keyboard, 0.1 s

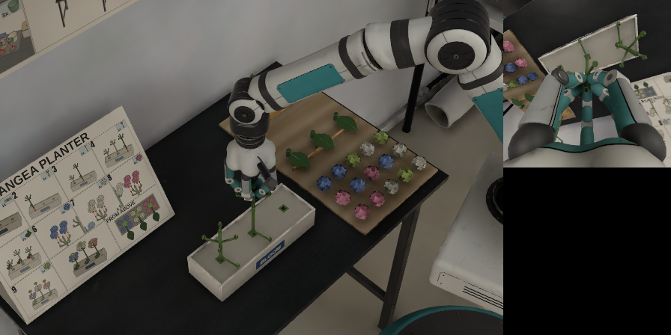R -2 1328 1079, 3 100 -3, -86 4 51, 13, tips 0 -16 146, 14 -5 146, 8 11 146, -8 11 147, -14 -5 146. Base. Camera 1545, 0 76 65, 100 0 0

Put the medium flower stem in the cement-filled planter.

> z13 thumb 0 1 0
